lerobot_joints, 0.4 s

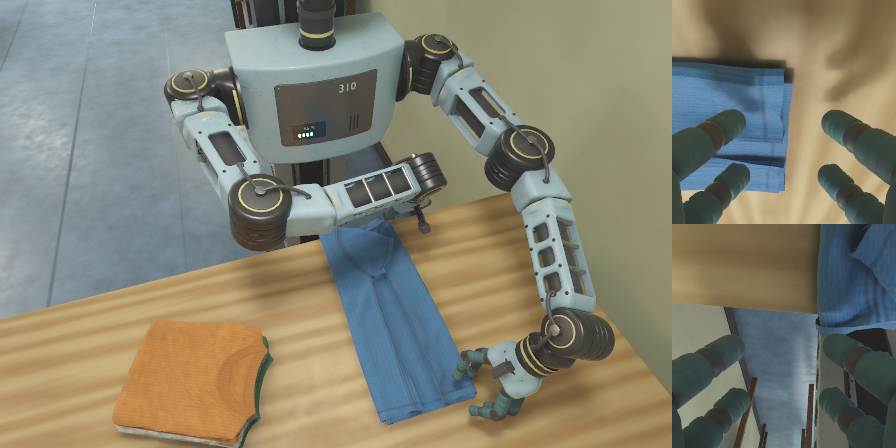R joints 85 -7 -99 94 -72 71 5, 213 156 879, -42 13 -90, 0 -99 -14, 43, tips 18 -30 131, 19 30 131, -19 30 131, -19 -30 131. L joints 82 17 -93 37 -66 73 14, 632 119 859, 0 -42 -91, 100 -2 1, 42, tips 19 29 131, 19 -30 131, -19 -29 131, -19 29 131. Torso joints 660. Base. Camera 711 -173 1567, -57 19 -80, 30 95 1
{"right_j1.pos": 85.4, "right_j2.pos": -7.3, "right_j3.pos": -98.8, "right_j4.pos": 94.1, "right_j5.pos": -71.5, "right_j6.pos": 70.6, "right_j7.pos": 4.6, "right_grip.pos": 39, "right_thumb_x.pos": 18.3, "right_thumb_y.pos": -29.8, "right_thumb_z.pos": 131.3, "right_index_x.pos": 18.6, "right_index_y.pos": 29.8, "right_index_z.pos": 131.2, "right_middle_x.pos": -18.6, "right_middle_y.pos": 29.7, "right_middle_z.pos": 130.9, "right_ring_x.pos": -18.6, "right_ring_y.pos": -29.5, "right_ring_z.pos": 131.1, "left_j1.pos": 82.2, "left_j2.pos": 16.6, "left_j3.pos": -92.9, "left_j4.pos": 36.6, "left_j5.pos": -66.2, "left_j6.pos": 73.3, "left_j7.pos": 13.7, "left_grip.pos": 38, "left_thumb_x.pos": 18.8, "left_thumb_y.pos": 28.9, "left_thumb_z.pos": 131.4, "left_index_x.pos": 18.6, "left_index_y.pos": -29.5, "left_index_z.pos": 131.1, "left_middle_x.pos": -18.6, "left_middle_y.pos": -29.1, "left_middle_z.pos": 131.0, "left_ring_x.pos": -18.6, "left_ring_y.pos": 29.3, "left_ring_z.pos": 131.1, "t1.pos": 659.5, "forward.pos": 0.0, "left.pos": 0.0, "turn_left.pos": 0.0}

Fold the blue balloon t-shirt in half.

{"right_j1.pos": 85.3, "right_j2.pos": -7.5, "right_j3.pos": -98.8, "right_j4.pos": 93.8, "right_j5.pos": -71.4, "right_j6.pos": 70.7, "right_j7.pos": 4.5, "right_grip.pos": 39, "right_thumb_x.pos": 18.3, "right_thumb_y.pos": -29.5, "right_thumb_z.pos": 131.4, "right_index_x.pos": 18.6, "right_index_y.pos": 30.3, "right_index_z.pos": 131.3, "right_middle_x.pos": -18.6, "right_middle_y.pos": 30.3, "right_middle_z.pos": 131.0, "right_ring_x.pos": -18.6, "right_ring_y.pos": -29.8, "right_ring_z.pos": 131.1, "left_j1.pos": 79.8, "left_j2.pos": 14.8, "left_j3.pos": -92.7, "left_j4.pos": 33.0, "left_j5.pos": -65.9, "left_j6.pos": 72.0, "left_j7.pos": 12.1, "left_grip.pos": 38, "left_thumb_x.pos": 18.8, "left_thumb_y.pos": 29.6, "left_thumb_z.pos": 131.4, "left_index_x.pos": 18.6, "left_index_y.pos": -29.8, "left_index_z.pos": 131.1, "left_middle_x.pos": -18.6, "left_middle_y.pos": -29.3, "left_middle_z.pos": 131.0, "left_ring_x.pos": -18.6, "left_ring_y.pos": 29.7, "left_ring_z.pos": 131.1, "t1.pos": 659.5, "forward.pos": 0.2, "left.pos": 0.0, "turn_left.pos": 0.0}
